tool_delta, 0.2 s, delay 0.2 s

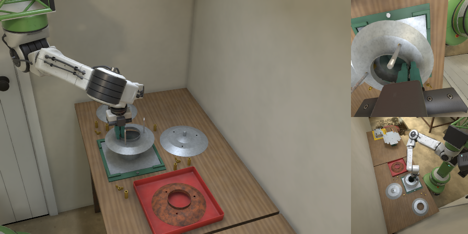R -178 925 1144, 0 100 0, -93 0 -37, 8. Base. Camera 1044, 4 58 81, 100 -6 0

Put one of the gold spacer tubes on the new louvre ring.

R500500500500500500514 B500500500
